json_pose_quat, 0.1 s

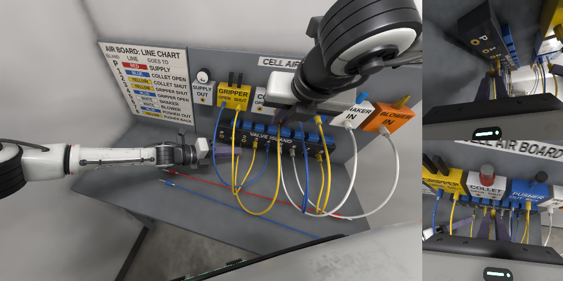R 402 -270 233, 46 -26 -85, -49 -87 0, 14. L 450 -187 61, 7 -95 -29, -17 -30 94, 13. Base. Head -13 47. Camera 148 -19 484, 66 -16 -73, -23 -97 0
{"right": {"position": [0.402, -0.270, 0.233], "rotation": [0.072, 0.930, -0.243, 0.265], "gripper": 0.014}, "left": {"position": [0.450, -0.187, 0.061], "rotation": [0.590, 0.802, -0.047, 0.078], "gripper": 0.013}, "base": [0.000, 0.000, 0.000], "head": [-0.231, 0.822]}

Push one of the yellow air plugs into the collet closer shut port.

{"right": {"position": [0.402, -0.270, 0.227], "rotation": [0.071, 0.930, -0.244, 0.265], "gripper": 0.001}, "left": {"position": [0.446, -0.192, 0.061], "rotation": [0.589, 0.803, -0.046, 0.079], "gripper": 0.000}}
